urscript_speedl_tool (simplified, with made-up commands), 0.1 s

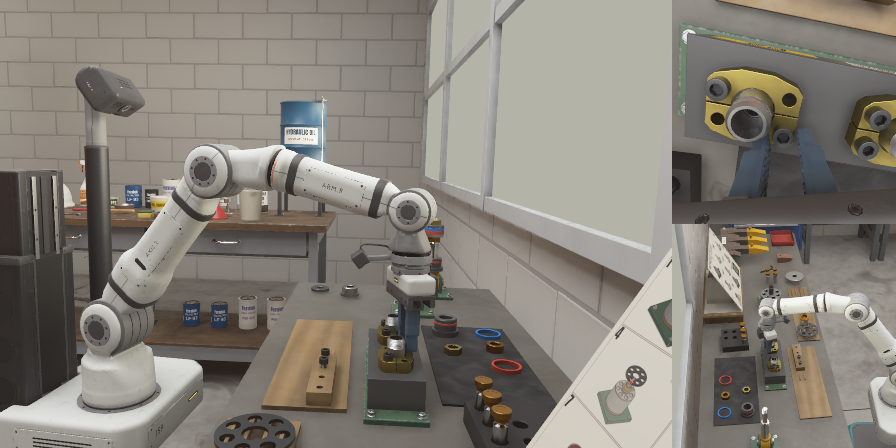R 128 306 847, 0 100 0, -21 0 98, 22. Base. Camera 397, 0 13 99, 100 -2 0

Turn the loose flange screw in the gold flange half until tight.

speedl(in_tool([0.003, 0.018, 0.001, 0.00, 0.00, -2.14]), a=5)
rq_move(184)
set_base([0.000, 0.000, 0.00])
